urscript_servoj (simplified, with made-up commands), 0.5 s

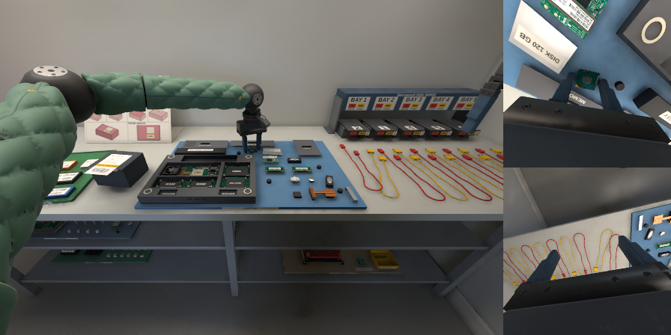R joints 6 110 16 119 -62 98 -147, 524 -511 1104, 0 0 -100, 0 100 0, 110. L joints 106 22 -106 85 -75 81 -98, 858 -3 875, 0 0 -100, -38 93 0, 47. Torso joints 478. Head 0 33. Camera 149 -4 1256, 83 0 -56, 0 -100 0
right: servoj([0.1099, 1.9237, 0.2747, 2.0772, -1.0748, 1.7139, -2.5701])
right: rq_move(0)
left: servoj([1.8424, 0.3806, -1.8552, 1.4795, -1.3021, 1.4109, -1.7107])
left: rq_move(146)
set_torso([0.478])
set_head([0.0010, 0.5842])

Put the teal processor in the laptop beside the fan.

left: servoj([1.8422, 0.3796, -1.8552, 1.4775, -1.3004, 1.4136, -1.7118])
left: rq_move(163)
